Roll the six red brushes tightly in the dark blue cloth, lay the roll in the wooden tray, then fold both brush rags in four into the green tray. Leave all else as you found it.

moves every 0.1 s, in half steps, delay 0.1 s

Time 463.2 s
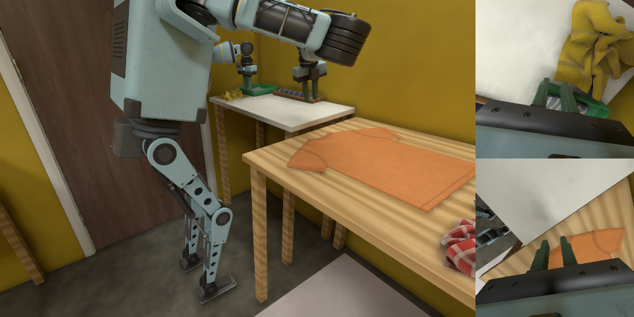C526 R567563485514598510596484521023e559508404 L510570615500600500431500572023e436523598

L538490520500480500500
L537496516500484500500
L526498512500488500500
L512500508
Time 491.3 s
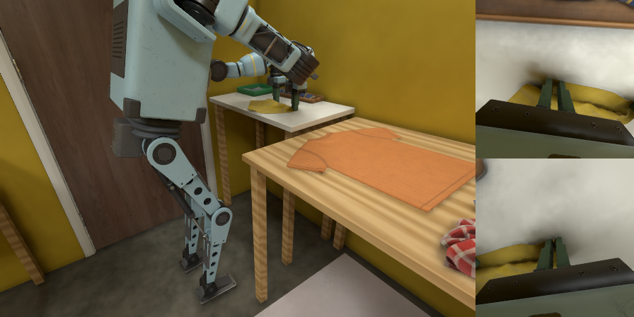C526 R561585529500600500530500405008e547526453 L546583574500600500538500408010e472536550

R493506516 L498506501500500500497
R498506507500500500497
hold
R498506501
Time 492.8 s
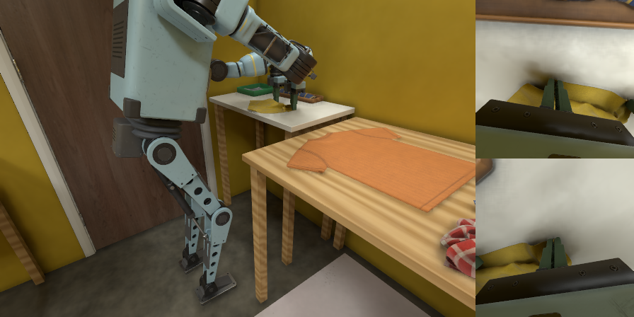C526 R560585531500600500530500405002e546526456 L546583574500600500538500408005e472536551

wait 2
R503496500500498500500 L500496500500498500500
R507484502500496500500 L503486500
R515468503502492499500 L506470498502496499500
R518458500502490499500 L509458495503494497500
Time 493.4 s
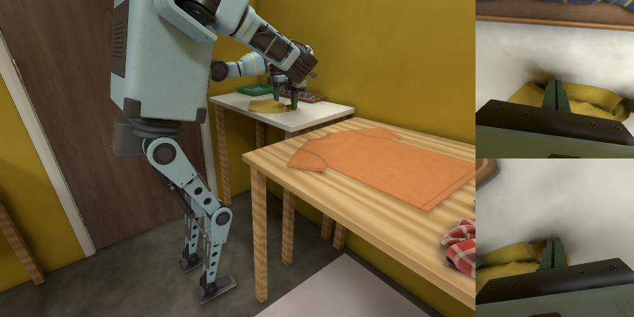C526 R561583532500600500533500405002e546525456 L546581574500600500539500408002e472536551

R522458498502490496500e519474492 L509456492502494496500
R524456498502488493500 L509456492503492495500
R523458496503488495500 L509460492503492495500
R522460498503488495500 L509462492503494495500
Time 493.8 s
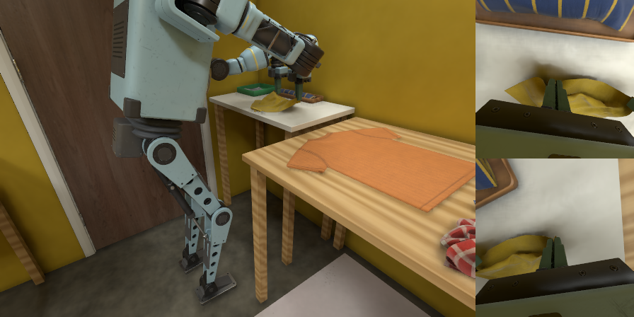C526 R566573532504600502541500409002e550520455 L548571572504600503545501410002e474535549

R520468496503490495500 L506468495503494495500
R514476498502494496500 L505476496e505496488
R507490499
L502496499500498500500
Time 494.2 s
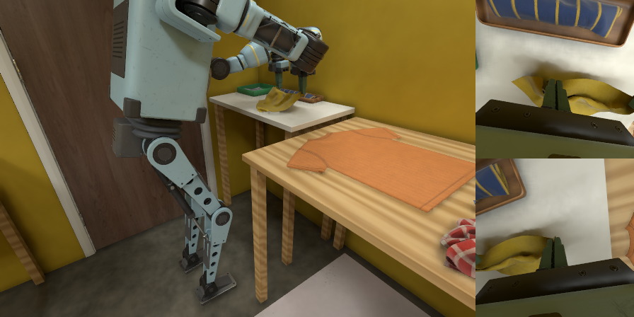C526 R570566531507600505546501411002e553517453 L549564571507600504547500412002e475534548

R500502500500498500500
hold
hold
hold
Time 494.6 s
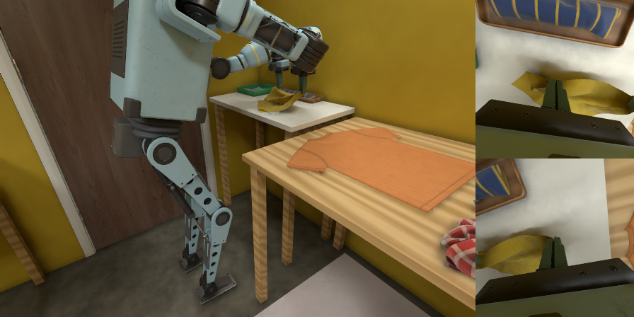C526 R570566531507600505547501412002e553517453 L549564571507600504548501412002e475534547

hold
hold
hold
hold
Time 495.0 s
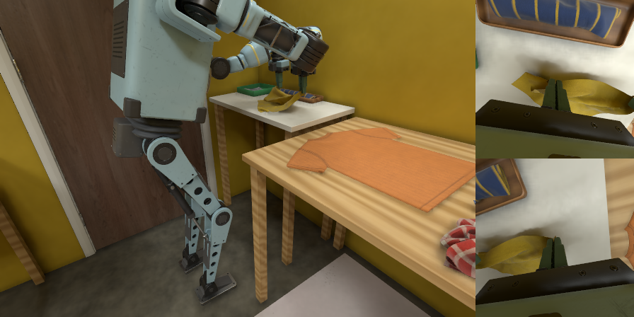C526 R570566531507600505547501412002e553517453 L549564571507600504548501412002e475534547

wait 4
R503488497502500496500 L503488497502500496500
R509472495503498495500 L506474495503498495500
R515456493504496492500 L509458492506498492500
R518446493507494489500 L514446491507496489500e504494505
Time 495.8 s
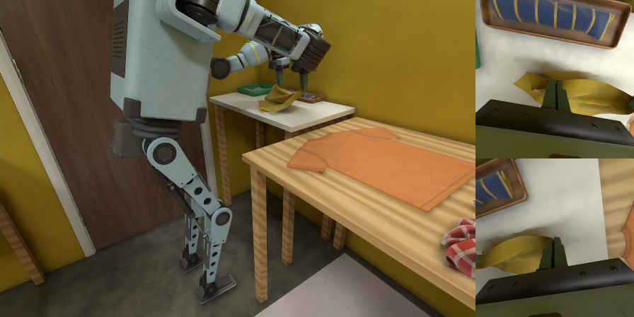C526 R572562530510599506547501412002e554516452 L550560570510599506549501413002e475534547

R519442492508496488500 L514442491507496489500e504490515
R521442490507496489500 L514440491507496489500
R521442490505494488500 L514440491505496488500
R518442490505494488500 L514442491505496488500
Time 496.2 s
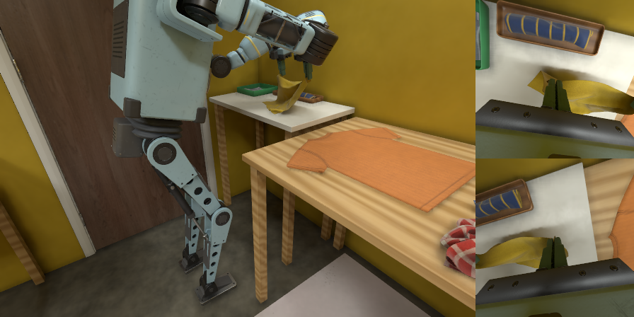C526 R576549529519598512551501414002e557511448 L553547568519598512551501414002e477532548

R516440491507496489500 L512440493508498488500e509484514
R516438491507498489500 L512438493507498489500e508480525
R516438491507498489500 L510440494507498489500e504472554
R515440493505498491500 L510440494505498491500e499464571
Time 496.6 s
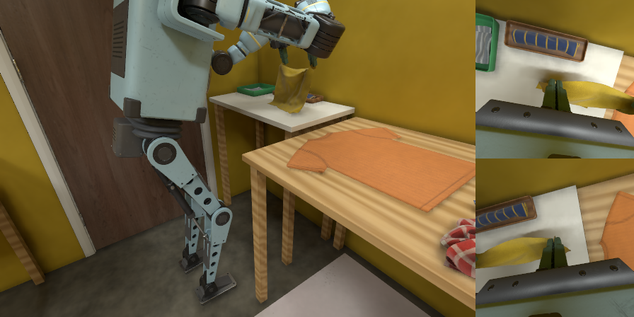C526 R580534526528594518553501415002e561505443 L556532566528594518553501415002e479527554

R513440494505498491500 L509440495505500491500e501458564
R512442493505500491500 L508442494505500491500e505460546
R510454494505500491500 L508454494504498492500e505468527
R509466495 L507466496502498493500e506478516
